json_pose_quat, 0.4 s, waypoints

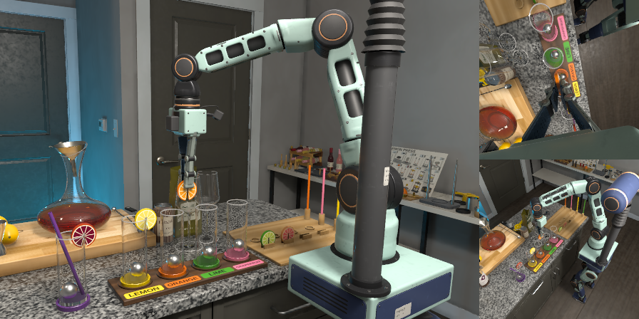R 388 263 1177, 1 0 -100, -100 1 -1, 7. Base. Camera -521 728 1397, 81 -56 -16, -57 -82 2
{"arm": {"position": [0.388, 0.263, 1.177], "rotation": [0.002, -0.705, 0.710, -0.002], "gripper": 0.007}, "base": [0.000, 0.000, 0.000]}

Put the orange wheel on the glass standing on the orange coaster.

{"arm": {"position": [0.388, 0.271, 1.159], "rotation": [0.005, -0.705, 0.710, 0.001], "gripper": 0.008}}
